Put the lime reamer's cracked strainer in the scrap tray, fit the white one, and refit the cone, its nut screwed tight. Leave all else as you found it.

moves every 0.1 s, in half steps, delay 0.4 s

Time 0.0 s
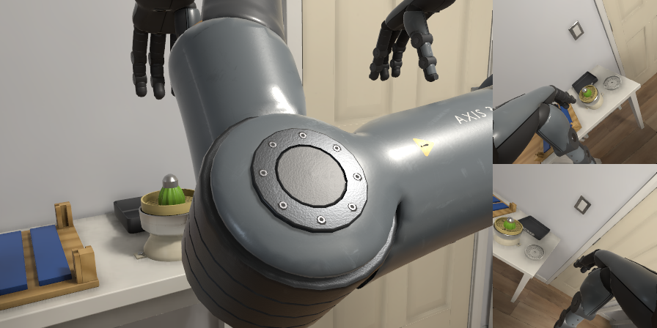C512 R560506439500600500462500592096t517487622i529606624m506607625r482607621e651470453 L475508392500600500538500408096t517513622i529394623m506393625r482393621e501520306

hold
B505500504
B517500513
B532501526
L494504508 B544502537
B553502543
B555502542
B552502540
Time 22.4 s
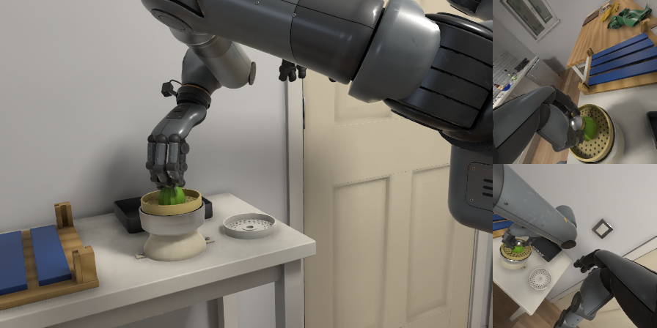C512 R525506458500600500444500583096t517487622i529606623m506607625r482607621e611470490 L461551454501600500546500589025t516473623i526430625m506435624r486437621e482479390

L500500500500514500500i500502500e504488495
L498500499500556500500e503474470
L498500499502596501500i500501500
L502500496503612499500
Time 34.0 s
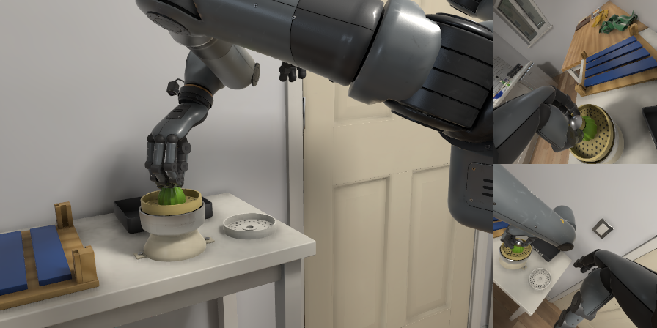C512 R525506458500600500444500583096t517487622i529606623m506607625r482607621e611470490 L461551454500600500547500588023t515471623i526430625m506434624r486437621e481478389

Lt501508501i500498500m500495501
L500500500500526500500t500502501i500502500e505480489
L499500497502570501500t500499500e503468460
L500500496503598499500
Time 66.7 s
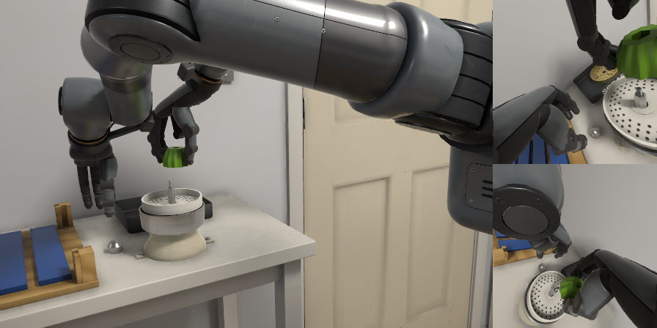C512 R461542453501600500417501556042t517518623i526576625m506576624r486543556e569497460 L430565451500600500521500402040t517481623i526425625m506425625r485425621e477488355

L501504498
hold
R502500501
hold
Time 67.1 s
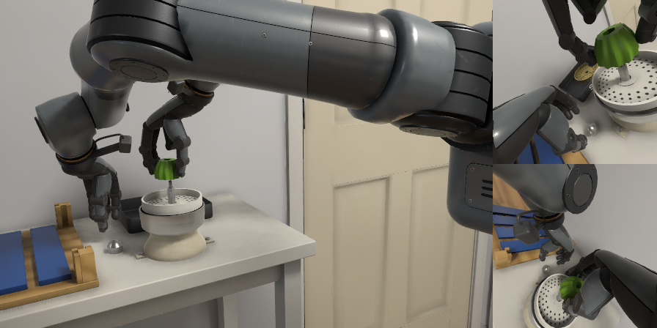C512 R460545453500600500417500556042t517518623i526576625m506576624r486543556e568498459 L430570451500600500504500400040t517481623i526425625m506425625r485425621e476491358

hold
Lt500499500i500502500m500502500r500501500
R501502498 L504502500t500495500m500501500
R503506499 L508506502t500499500m500501500
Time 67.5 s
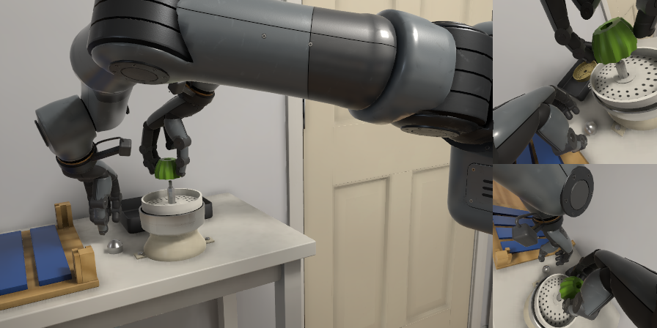C512 R460545453500600500417500556042t517518623i526576625m506576624r486543556e568498459 L430570451500600500505500400040t517481623i526425625m506425625r485425621e476491358

R503508499 L508508502
R502508501 L508508502
R500510500e501494498 L506510501
R500510500 L503510499
R502510501 L502510501
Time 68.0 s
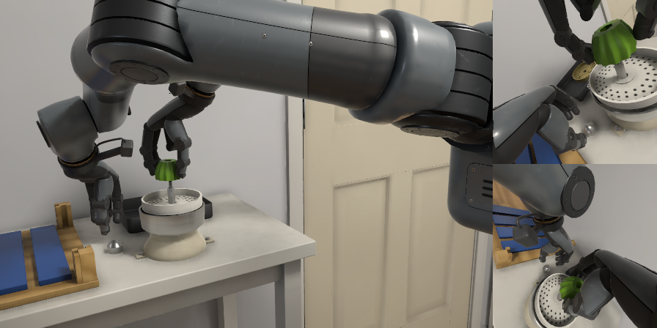C512 R461546453500600500417500556042t517518623i526576625m506576624r486543556e568499459 L431571451500600500505500400037t517479623i526427624m506426624r485426621e476491358

R502512501 L500510500
R499510502e500494496 L500512500
R500510500 L500512500
R501508498 L501510498
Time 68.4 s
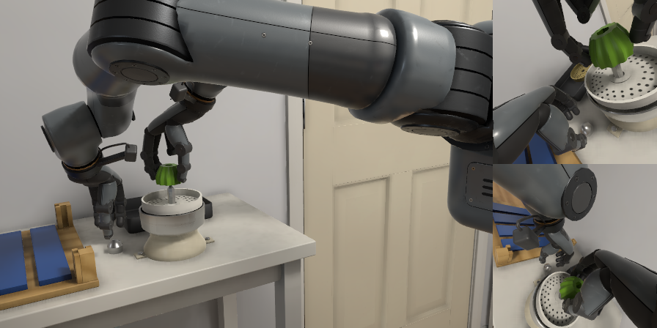C512 R461548453500600500417500556042t517518623i526576625m506576624r486543556e568498459 L431573451500600500505500400037t517480623i526427624m506426624r485426621e475492358

R501510498 L500508500
R502510501 L502510501
R502512501 L502512501
R500510500 L500512500
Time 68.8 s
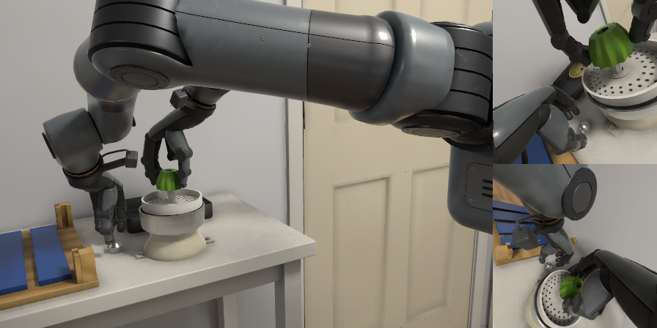C512 R460550453500600500417500556042t517518623i526576625m506576624r486543556e568498459 L431576451500600500505500400037t517480623i526427624m506426624r485426621e475493359

R500510500 L500510500
R500510500 L500510500
R500510500 L500510500
R500510500 L500510500t500494500i499505500m500506500r501506500
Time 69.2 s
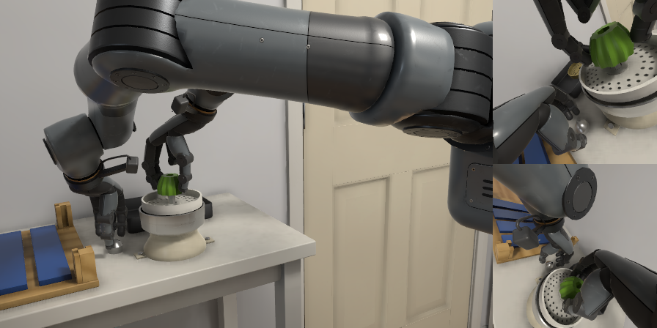C512 R461553453500600500417500556042t517518623i526576625m506576624r486543556e568499459 L432578451500600500505500400037t517480623i526427624m506426624r485426621e475494359

R500510500t502517497 L500510500t500489500i499511500m500512500r501511500
R500510500t501508499i500496499m500496499 L500508500t500497500i500501500m500501500r500505500
R500510500t500499500i500501500m500500501 L500502500500498500500t501491498i500505499m500502499r500505500
Rm500501500 Lt502486496i499507498m500502499
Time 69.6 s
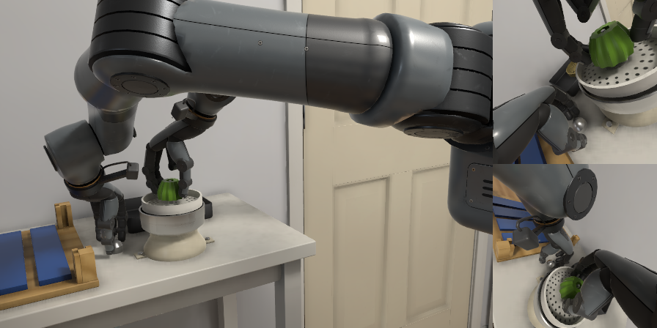C512 R461555453500600500417500556042t517518623i526576625m506576624r486543556e568500459 L431580451500600500504500400037t517480623i526427624m506426624r485426621e475495360

R503502499498498499500t500499500i500502500m500502500 Lt502482495i499511497m500506498r500504500
Rt500499500i500502500m500502499 Lt501485496r500502500
R500502500t500497500i500503500m500503500 Li499512497r500502500
Rt500494500i501505500m500506500r500498504 Lt502486496m500504499
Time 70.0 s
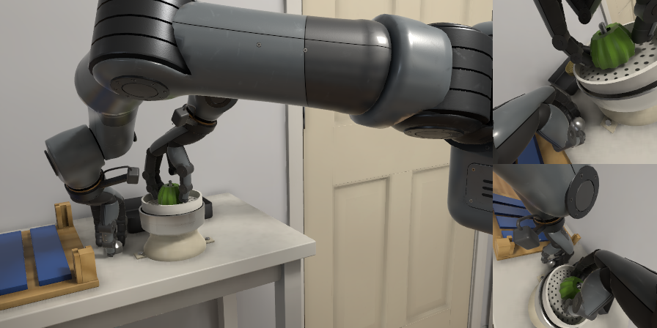C512 R460557453500600500417500556044t517516624i526577625m506577625r486543556e568501459 L431581452500600500505500400023t517472623i525432624m506432624r486435621e475495360

Rm500505500r500499505
Rm500502500r500499505 Lt503486496i499511497
Rm500501500r500499506
Rt500498500i500502500m500502500
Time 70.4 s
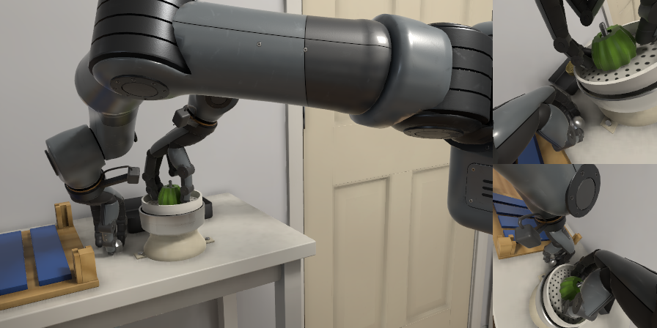C512 R461557453500600500417501556051t517513624i527581625m506581624r486542557e568501459 L431581451500600500505500400020t516470623i525433624m506434624r486438621e475495360

R502496501502498501500r500499504
R502474501t500493500i501507500m500507500 L501482498
R502448501500502500500t500492500i501508500m500507500e502464496 L501462498500496500500
R506432501e503450497 L502456501500480500500
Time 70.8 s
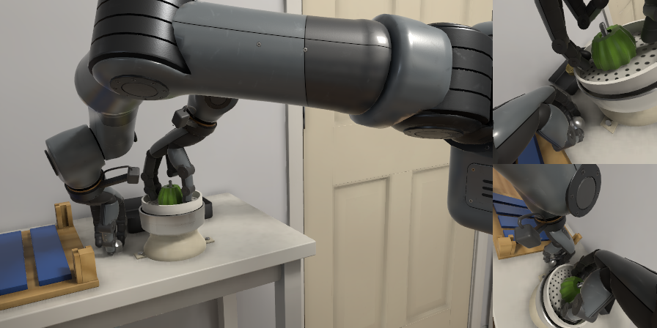C512 R461557453500600500417501556058t517510624i527584625m506584624r487541565e568501459 L431581451500600500505500400020t516470623i525433624m506434624r486438621e475495360

R513428500500504500500e510446502 L503460499500464500500
R536432503500508500500 L504460500500454500500
R558434507500512500500 L505456502500446500500
R579436510500516500500 L509452504500440500500
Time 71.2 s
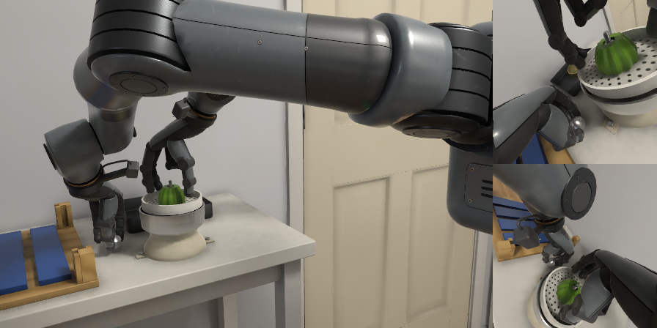C512 R461548453500600500417500556073t517502624i528592625m506591624r487540566e569495459 L431576451500600500512500401020t516470623i525433624m506434624r486438621e475492358

R597434509498518499500 L512448503500434500500
R609432508498518499500 L513444501500428500500
R615434509499518497500 L514444502500426500500
R615438509499518497500 L516444503500428500500
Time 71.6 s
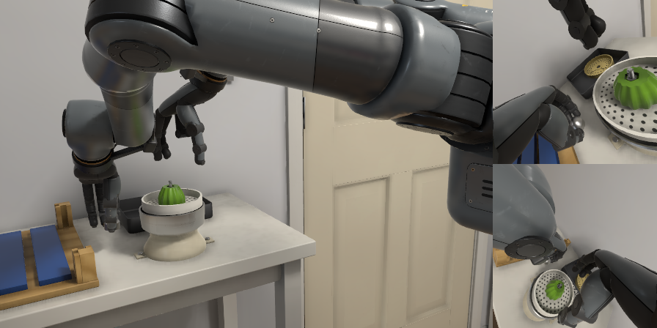C512 R472534454499600500422499563075t516501624i528592625m506592624r487540566e577481467 L432566451500600499549499413020t516470623i525433624m506434624r486438621e478487352

R614440510499518497500 L521448503500428500500e498482528
R612442510501518498500 L525450503499428502500e498478539
R609446508501518498500 L530452503497428501500e497478549
R593456508499516497500 L533454504498428499500e498480556
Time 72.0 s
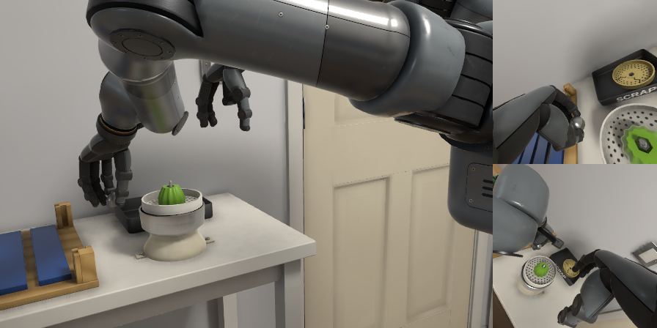C512 R493521455499600500430500571075t516501624i528592625m506592624r487540566e594468478 L435556452501600500583500445020t516470623i525433624m506434624r486438621e478485352

R568468505499510497500 L536458503498428499500e502478563
R540480503499506497500 L540464505498428499500
R516492503 L544468505499428497500
R502498501 L548476505497428497500
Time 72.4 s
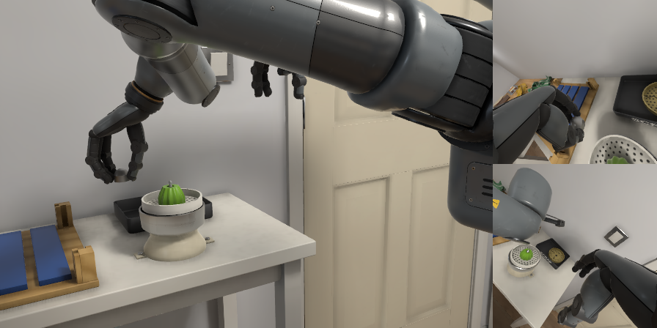C512 R519509457499600500441499581075t516501624i528592625m506592624r487540566e611460483 L442543452499600501600501502020t516470623i525433624m506434624r486438621e478481362

L555484505496428498500e512484569
L554498507498432499500e520474566
L546514506499436497500e528466563
L532524502499448497500e527472552
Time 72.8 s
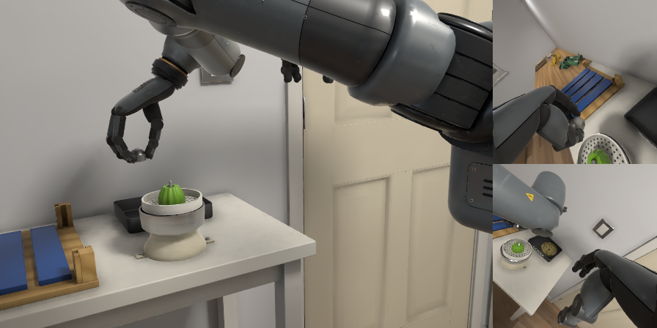C512 R525506458500600500443500582075t516501624i528592625m506592624r487540566e616459484 L451536453500600501584500554020t516470623i525433624m506434624r486438621e479477375

L517526501499468497500t504486496e517486534
L504522500499486497500e509496519
hold
L501502498500500500500
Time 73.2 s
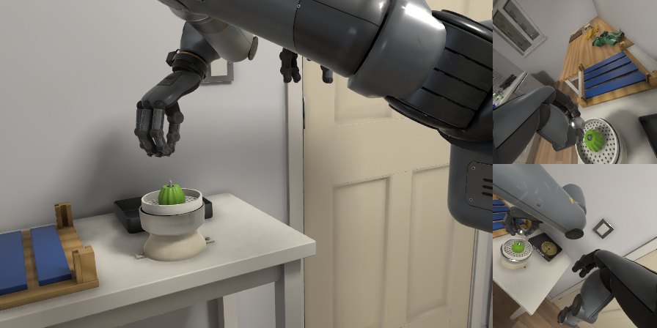C512 R525506457500600500443500582075t516501624i528592625m506592624r487540566e615459484 L460538454499600500555500583020t516470623i525433624m506434624r486438621e484471388

hold
hold
hold
L500508500498500505500
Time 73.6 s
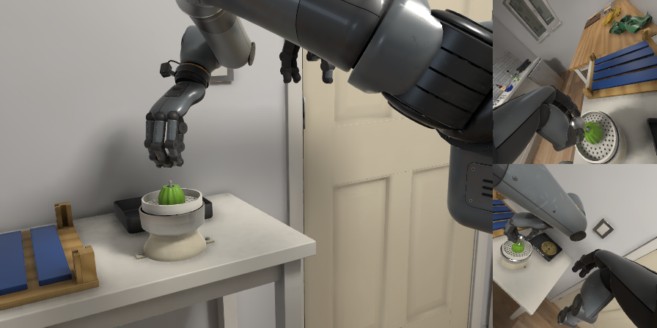C512 R524506457500600500443501582075t516501624i528592625m506592624r487540566e615459484 L461541454500600500546500589020t518470623i525433624m506435624r486438621e486470390

L500516500498500510500e508494512
L502522501498500508500e509492513
L502520501e507496510
L501516498e502500505
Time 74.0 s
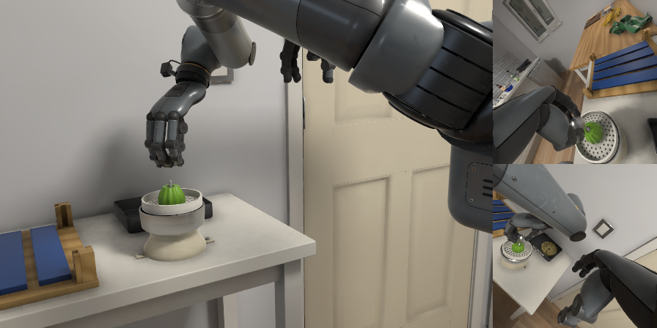C512 R525506457500600500443500582075t516501624i528592625m506592624r487540566e615459484 L461542454499600499546501589020t518470623i525433624m506435624r486438621e486471390

L501512498t501486496
hold
L500502500
hold
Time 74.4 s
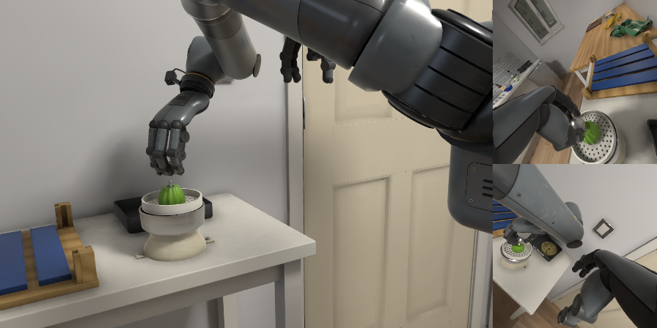C512 R525506458500600500443500582075t516501624i528592625m506592624r487540566e615459484 L461546454495600499546503589020t518470623i525433624m506435624r486438621e487470393

hold
hold
hold
L498502499
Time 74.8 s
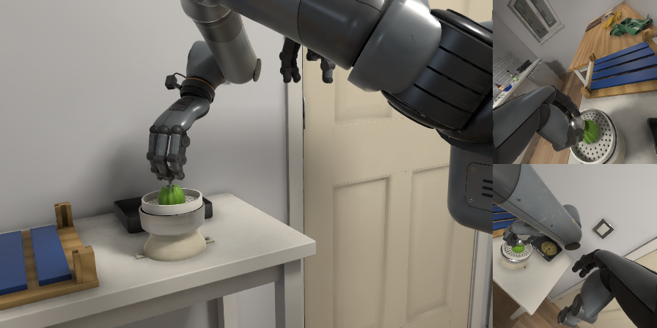C512 R525506457500600500443500582075t516501624i528592625m506592624r487540566e615459484 L461547454495600499546503589020t516470623i525433624m506434624r486438621e487470393

L497504501
L499506502
L500504500
L500506500
L501508498
L500508500
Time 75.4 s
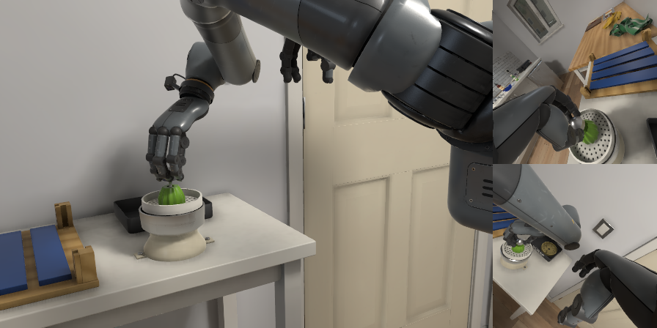C512 R525506457500600500443500582075t516501624i528592625m506592624r487540566e615459484 L461548454495600499546503589020t516470623i525433624m506434624r486438621e487470393

L500506500
L500506500
L500504500
L500504500
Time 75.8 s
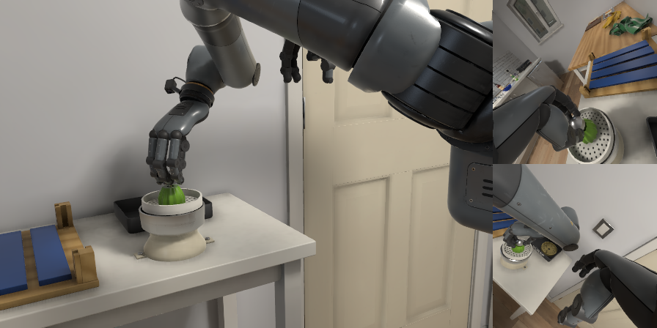C512 R525506457500600500443500582075t516501624i528592625m506592624r487540566e615459484 L461550454495600499546503589020t516470623i525433624m506434624r486438621e486471393

hold
L500500500
hold
hold
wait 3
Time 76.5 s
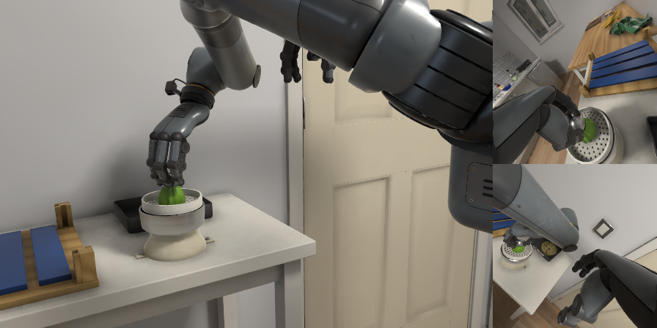C512 R525506457500600500443500582075t516501624i528592625m506592624r487540566e615459484 L461550454495600499546503589020t516470623i525433624m506435624r486438621e486471394

L500500500501522494500t504481494i499514496m500505498
L498502499502550490500t506467486i498522492m500510496
L499502497502578492500t507458478i498528488m500513494
L499502497502598496500i498528488e486492421
L499502497501608498500t508457477i498529488m500514495r500501500
L500502496501610498500
L499502497501610498500t510458478m500514495
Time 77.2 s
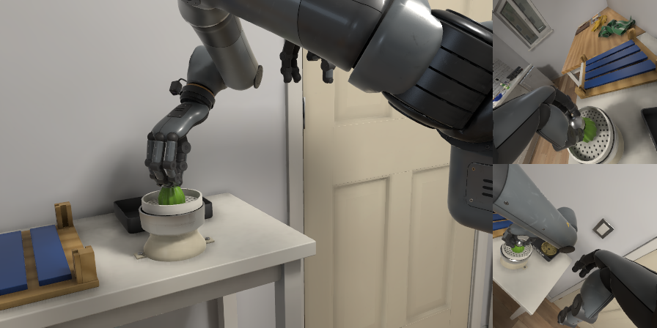C512 R525506457500600499443500582075t516501624i528592625m506592624r487540566e615459484 L461550454499600500567501574018t516469623i525433624m506435624r486438621e484471386

L498502499503608499500t509461480i498526489m500512495
L498500499503610499500t509465483i498523491m500511495
L497500501501606498500t508468486i498521493m500510496
L497500501501598498500t507470487m500509496
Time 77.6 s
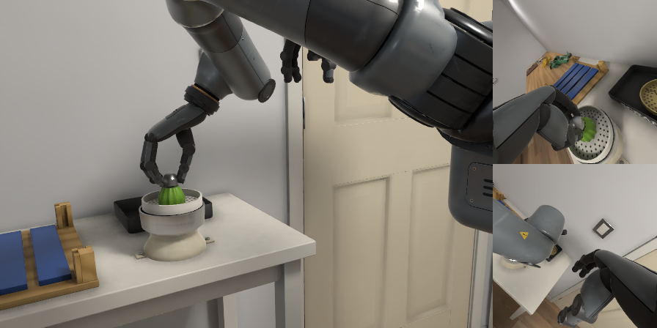C512 R525506457500600499443500582075t516501624i528592625m506592624r487540566e615459484 L461550453500600499600500493018t515469623i525434624m506435624r486439621e481473364

L499500502501590498500t506470488i498520493m500508497
L498500504501582498500t506472489
L498500504500576500500t505473489i498520493
L498502504500572500500m500507497
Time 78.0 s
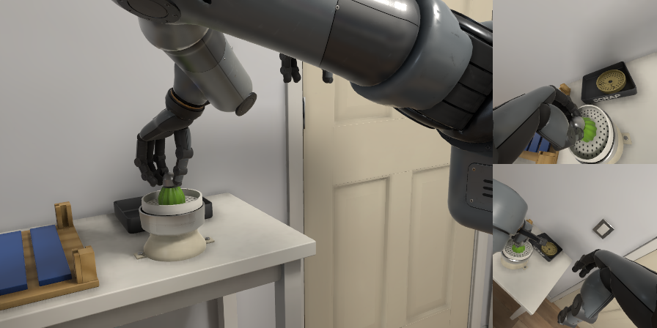C512 R524506457500600500443500582075t516501624i528592625m506592624r487540566e615459484 L460550452500600500565500424018t517469623i525433624m506436624r486439621e482480345

L498500504500572500500t505471488m500507497e491498524
L498500504499576502500t505468487i498521493m500508497e484508535
L500500504499578502500t505467486i498522492e478518543
L500500504498588499500
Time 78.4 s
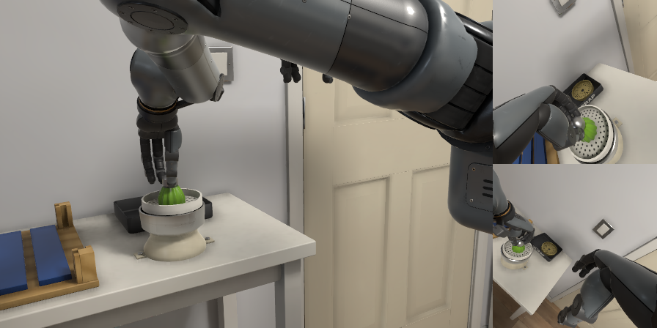C512 R525506457500600500443500582075t516501624i528592625m506592624r487540566e615459484 L459550453500600500513500401018t517470623i525434624m506436624r486439621e483481344

L500500504499600497500
L502500505500608500500
L502500505500610500500t505469487
L502500505498612499500e496522610
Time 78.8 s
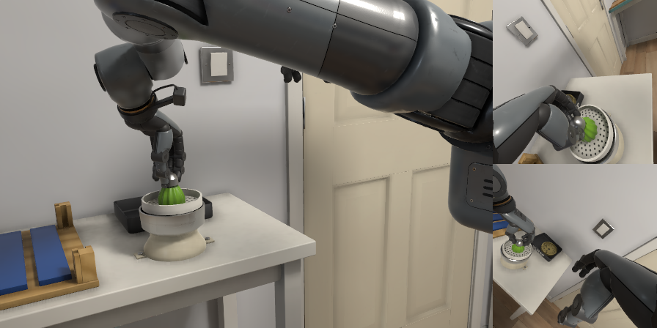C512 R525506457500600500443500582075t516501624i528592625m506592624r487540566e615459484 L459550453499600500455500411018t517470623i525434624m506436624r486439621e479483353

L503502503497612501500
L505502504497610501500t502484495i499511497m500504498e511518600
L504502502497612501500t499500500i500501500m500500501
L504502502497590501500t500501500i500499500m500499500r500499500
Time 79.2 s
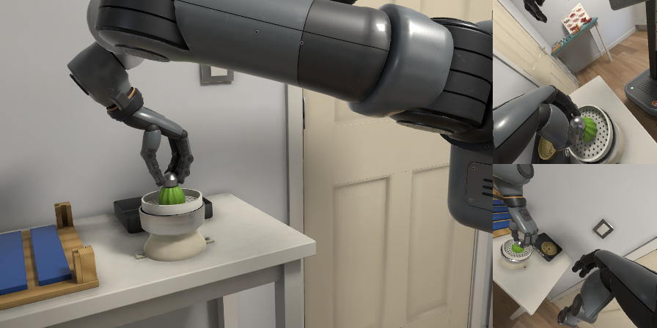C512 R524506457500600500443500582075t516501624i528592625m506592624r487540566e615459484 L459551453500600501404501471018t517470623i525434624m506436624r486439621e475488374

L504502502497550501500t500501500i500499500m500498500r500498500
L501500498497520501500t500501500i500499500m500497500r500497500
L499500497t500502500i500498500m500497500r500496500
L500500500499502502500t500509500i501493500m500493500r499489500
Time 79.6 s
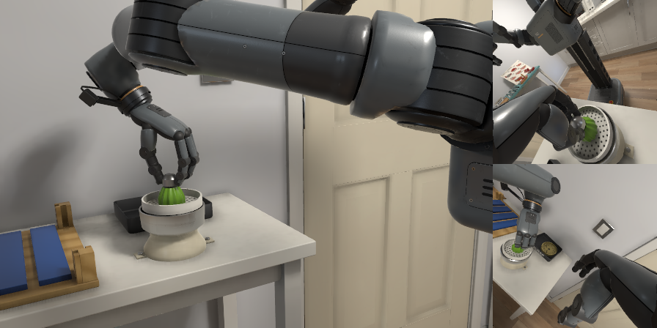C512 R525506458500600500443500582075t516501624i528592625m506592624r487540566e615459484 L460551454501600501411500545021t517472623i525432625m506436624r486439621e478492391

Li501493500
Lt500505500i500496500
L501500498500498500500i500501500
L498500499500466500500m500499500e498490486
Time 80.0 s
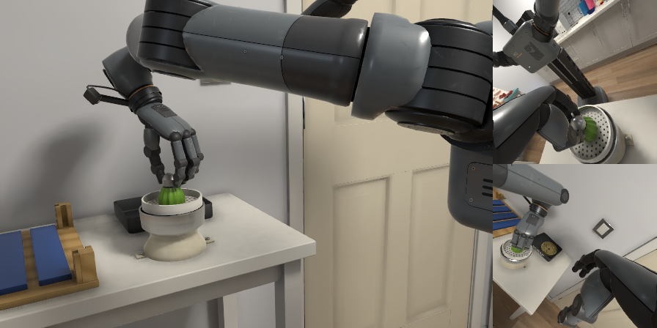C512 R525506457500600500443500582075t516501624i528592625m506592624r487540566e615459484 L460551454501600500415500553026t517474623i526430625m506433624r486435621e478493393

L496500500500420500500
L496500500500392500500
L497500497498386499500e488484406
L498498495501386498500
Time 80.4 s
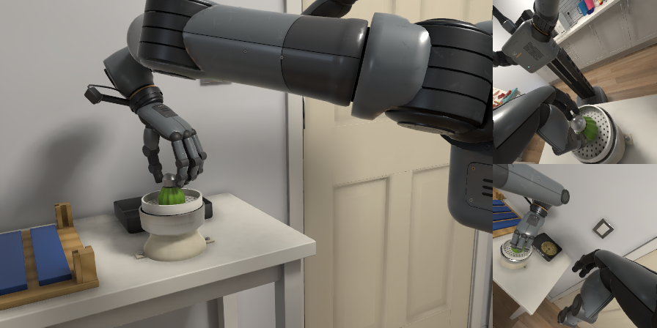C512 R525506458500600499443500582075t516501624i528592625m506592624r487540566e615459484 L460551454500600500411500545037t517480623i526426625m506427624r485427621e478492391

L500496496501384498500e504470390
L502498496500384500500
L502498496500384500500
L502500496502396501500
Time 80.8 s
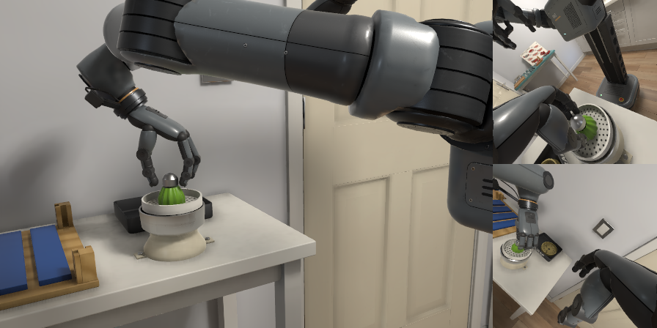C512 R524506457500600499443501582075t516501624i528592625m506592624r487540566e615459484 L459551454499600500407499464037t517480623i526426625m506427624r485427621e475488373

L503498497502412501500
L503500499503422499500
L503500499502426501500
L504498500500426500500
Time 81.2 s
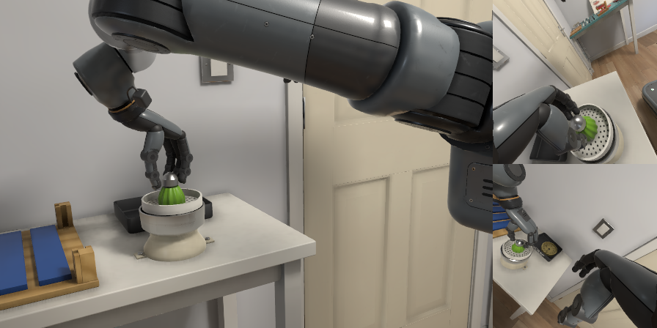C512 R525506457500600499443501582075t516501624i528592625m506592624r487540566e615459484 L459551453500600499456499410037t517480623i526426625m506427624r485427621e479484352

L504498500502426501500
L504500500500420500500
L504500500500414500500e494496517
L504500502500408500500
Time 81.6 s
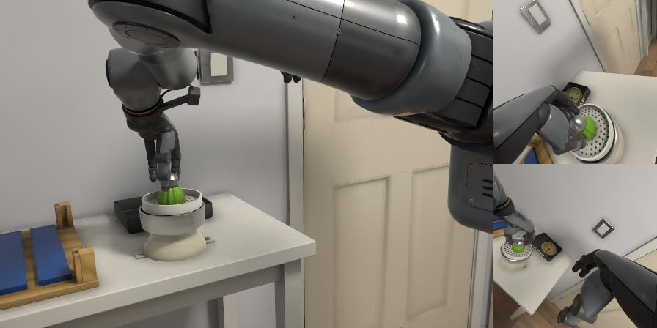C512 R525506457500600499443501582075t516501624i528592625m506592624r487540566e615459484 L459551453500600499520499402037t517480623i526426625m506427624r485427621e482484343

L504500502500398500500
L502502501499388502500e481486586
L501500503499386502500
L501498503497386501500
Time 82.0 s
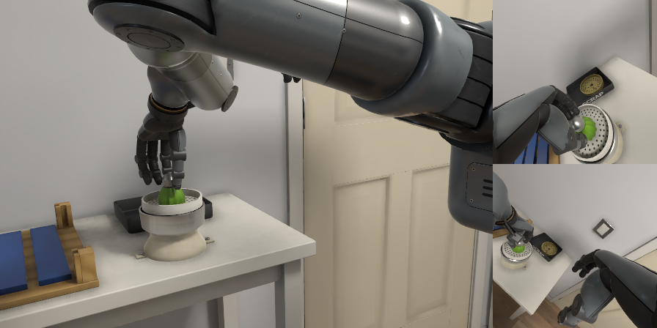C512 R525506457500600500443500582075t516501624i528592625m506592624r487540566e615459484 L460551452501600500574499433037t517480623i526426625m506427624r485427621e481484346

L503500503497384501500e500486615
L504500506497384501500t500497500i500504500m500503500r500503500
L504498506498384499500t500491500i499509500m500508500r501509500e512498602
L504500506497396497500t500497500i500504500m500502501r501506500
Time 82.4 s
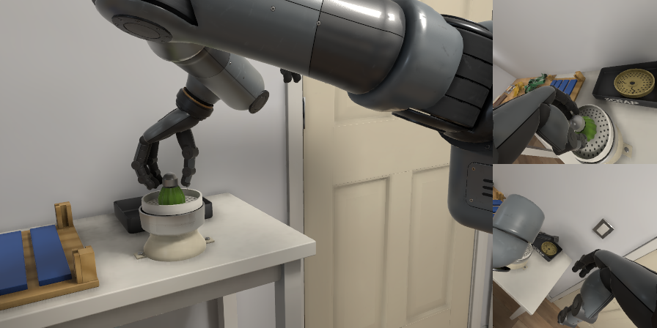C512 R525506457500600500443500582075t516501624i528592625m506592624r487540566e615459484 L460551453500600501599500511037t517480623i526426625m506427624r485427621e478481366

L503498503498432499500t501486497i499508498m500503499r500505500e513500554
L502500501498478499500t503472490i499516494m500507497r500502500
L503498497501542498500t505458479i498526490m500513495r500502500
L505498494501592498500t505461478i498526489m500513495
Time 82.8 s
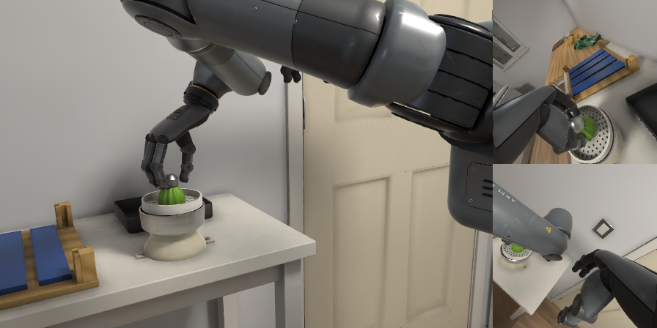C512 R525506458500600500443500582075t516501624i528592625m506592624r487540566e615459484 L461551454499600501565500576027t517475624i525431625m506431624r486432621e480481386

L504498491500612500500t506461479i498528489m500515495r500503500
L501498489500616500500e492496397
L500498491501616498500e499500387
L499498493501618498500t506460478e505512383
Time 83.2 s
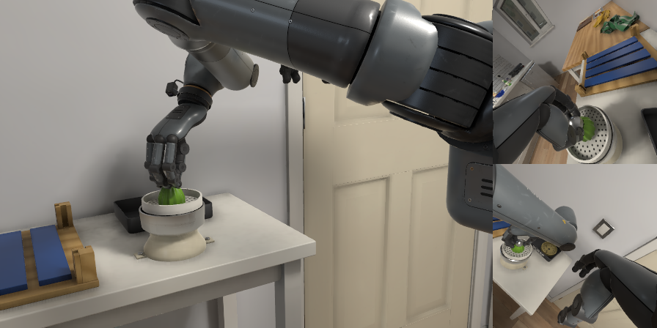C512 R525506458500600499443501582075t516501624i528592625m506592624r487540566e615459484 L461551454500600500575500567018t517467622i525433624m506432624r486435621e479480383

L497498492501616498500
L494498493503614499500
L493498497503608499500t506462479i498526489m500514495
L492498498502600501500t506463480i498525490m500513495
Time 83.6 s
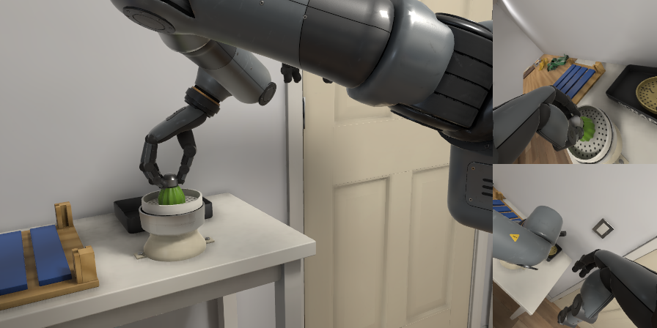C512 R525506458500600499443501582075t516501624i528592625m506592624r487540566e616459484 L461551454500600500600500497018t517467622i525434624m506433624r486438621e478481360

L491498500502590501500
L491498500503580499500t506464481i498524490
L490498502501574498500
L490498502500574500500e495484524
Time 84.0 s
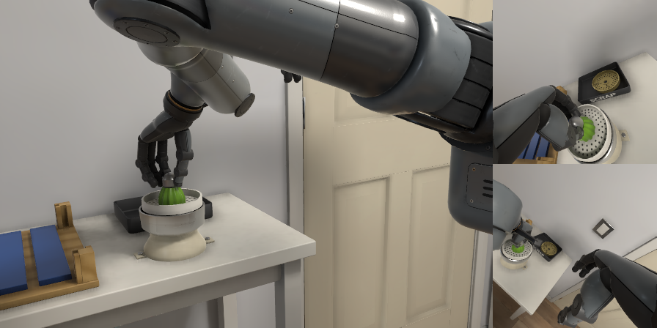C512 R525506457500600500443500582075t516501624i528592625m506592624r487540566e615459484 L460551453500600499559499419018t517468622i525434624m506433624r486438621e482484344

L491498505502576501500e489492533
L491498505502574501500e483510538
L493498506502584501500e477522551
L492498507502602501500
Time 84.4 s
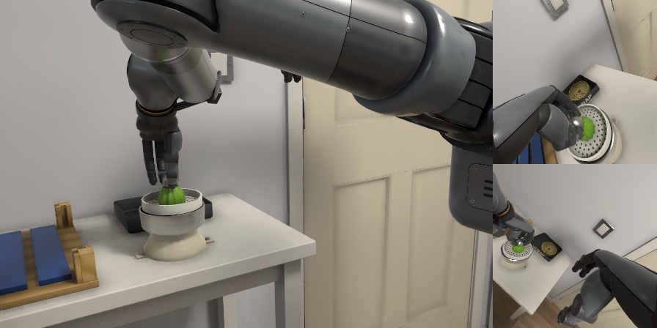C512 R525506457500600500443500582075t516501624i528592625m506592624r487540566e615459484 L460551452500600499505499400018t518468622i525434624m506433624r486438621e482483344

L493498510503612499500
L495498511501614498500
L499498511501616498500e491526615
L501498512503616499500t503463481i498526490e502520615
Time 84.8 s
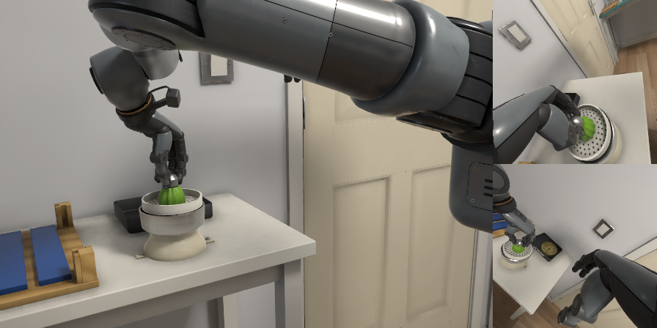C512 R525506457500600500443500582075t516501624i528592625m506592624r487540566e615459484 L459551452499600499444499417018t519468622i525433624m506433624r486438621e477486355

L502498510502616501500t501480492i499513496m500506498e510518608
L505498509502616501500t501500500i500501500m500501500e517514593
L507498510500594500500t501501500i500499500m500499500r500499500
L506498507500554500500t500501500i500499500r500498500
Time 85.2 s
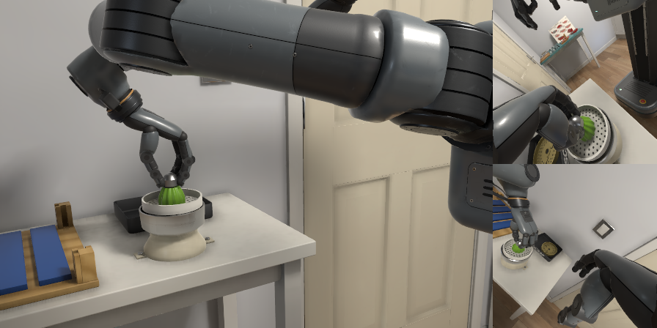C512 R524506457500600500443500582075t516501624i528592625m506592624r487540566e615459484 L459551453500600500401500488017t519467622i525433624m506433624r486438621e475492378

L503500503500522500500t499501500i500499500m500497500r500497500
Lt499501500i500499500m500497500r500496500
Lt498509500i501494500m500494500r499490500
Lt497510500i501493499m500496500
